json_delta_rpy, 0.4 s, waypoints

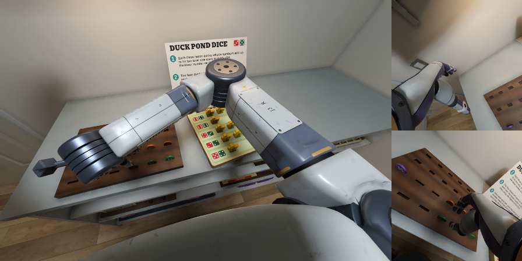R 376 142 885, 0 -1 -100, 100 2 0, 29, tips 15 25 124, 24 69 126, 6 69 125, -10 40 66, -22 39 59. L 607 381 1218, 0 0 -100, -100 0 0, 96, tips 15 12 123, 21 -106 124, 4 -106 125, -13 -107 122, -28 -104 102. Base. Head -15 51. Camera 123 -19 1286, 61 -16 -78, -25 -97 0

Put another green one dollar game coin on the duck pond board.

{"right": {"position": {"x": -1.7, "y": 13.9, "z": -22.9}, "rotation": {"roll": 0.5, "pitch": -0.2, "yaw": -0.8}, "thumb": {"thumb_x": 0.0, "thumb_y": -0.6, "thumb_z": 0.2}, "index": {"index_x": 0.5, "index_y": 0.6, "index_z": 0.0}, "middle": {"middle_x": 0.0, "middle_y": 0.1, "middle_z": 0.0}, "ring": {"ring_x": 0.0, "ring_y": 0.8, "ring_z": -0.2}, "little": {"little_x": 0.2, "little_y": 0.0, "little_z": 0.0}}, "left": {"position": {"x": 0.0, "y": -0.4, "z": -0.1}}, "base": {"forward": 0.0, "left": 0.2, "turn_left": 0.0}}
